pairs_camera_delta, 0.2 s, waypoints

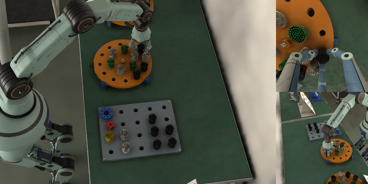R 13 -225 1992, -2 52 85, 92 -32 22, 27, tips 0 -19 146, 19 11 146, -20 12 146. Base. Camera 1649, 3 -53 -85

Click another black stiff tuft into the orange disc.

position x=+0 y=+5 z=+8 rotation rx=+0.0 ry=+0.1 rz=+0.0 grip=-15 thumb thumb_x=+0 thumb_y=+27 thumb_z=-16 index index_x=-34 index_y=-21 index_z=-26 middle middle_x=+35 middle_y=-21 middle_z=-26 | base forward=+0 left=+0 turn_left=+0.0
